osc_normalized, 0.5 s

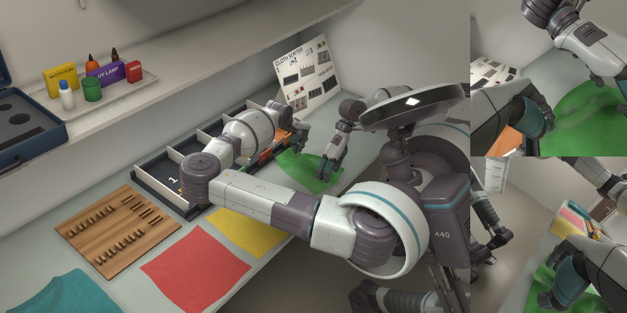R 444 -214 40, 0 2 -100, -4 100 2, 58, tips 21 18 153, 30 97 155, 5 97 155. L 607 -210 70, 0 -4 -100, -3 100 -4, 0, tips 21 -51 152, 29 -67 154, 6 -62 153. Base. Camera -143 965 1131, 53 -57 -63, -72 -69 2

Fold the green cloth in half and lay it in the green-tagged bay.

[0.009, 0.001, -0.124, 0.000, 0.000, 0.000, 0.02, 0.000, 0.000, 0.000, 0.000, 0.000, 0.000, 0.000, 0.000, 0.000, -0.003, -0.003, -0.045, 0.017, 0.004, 0.008, 1.00, 0.000, 0.000, 0.000, 0.000, 0.000, 0.000, 0.000, 0.000, 0.000, 0.000, 0.000, 0.000]
